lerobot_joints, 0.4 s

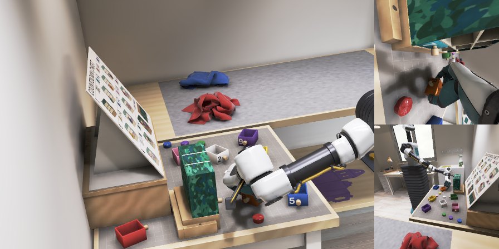R joints 45 -3 28 -52 -80 57, 545 -337 26, -45 -34 -83, 60 -80 0, 28, tips 15 16 124, 15 75 125, 6 44 67, -9 40 60, -21 40 54. Torso joints 399. Base. Camera 808 858 772, -9 -91 -40, -98 15 -11
{"j1.pos": 44.8, "j2.pos": -2.6, "j3.pos": 27.5, "j4.pos": -52.0, "j5.pos": -79.9, "j6.pos": 57.2, "grip.pos": 29, "thumb_x.pos": 15.0, "thumb_y.pos": 16.1, "thumb_z.pos": 124.3, "index_x.pos": 15.2, "index_y.pos": 74.7, "index_z.pos": 125.3, "middle_x.pos": 6.1, "middle_y.pos": 43.6, "middle_z.pos": 67.2, "ring_x.pos": -9.5, "ring_y.pos": 40.4, "ring_z.pos": 59.6, "little_x.pos": -21.0, "little_y.pos": 39.5, "little_z.pos": 53.8, "t1.pos": 399.2, "forward.pos": 0.0, "left.pos": 0.0, "turn_left.pos": 0.0}

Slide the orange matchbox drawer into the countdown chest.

{"j1.pos": 44.0, "j2.pos": -2.8, "j3.pos": 31.9, "j4.pos": -51.7, "j5.pos": -82.2, "j6.pos": 54.5, "grip.pos": 14, "thumb_x.pos": 16.1, "thumb_y.pos": 34.3, "thumb_z.pos": 121.3, "index_x.pos": 17.0, "index_y.pos": 57.5, "index_z.pos": 122.0, "middle_x.pos": 6.1, "middle_y.pos": 43.6, "middle_z.pos": 64.1, "ring_x.pos": -9.5, "ring_y.pos": 41.3, "ring_z.pos": 56.6, "little_x.pos": -21.0, "little_y.pos": 40.6, "little_z.pos": 51.8, "t1.pos": 399.2, "forward.pos": 0.0, "left.pos": 0.1, "turn_left.pos": 0.0}
